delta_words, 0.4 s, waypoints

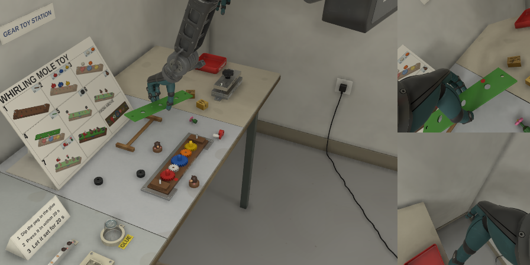R 95 662 1745, -20 95 -25, -13 23 96, 72, tips 15 -12 123, 16 105 124, 6 44 75, -10 40 66. L -115 785 1230, -6 100 -5, 71 0 -71, 49, tips 15 -14 125, 23 -78 126, 6 -78 125, -10 -42 56. Base. Camera 862, 1 59 80, 100 -1 0

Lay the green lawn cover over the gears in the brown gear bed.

R right 0 tipaway 0 close 1t500500500i500500500m500500500r500500500 L right 2 near 13 cw 9 close 15t501482497i499509499m500509498r500501500 B500500500
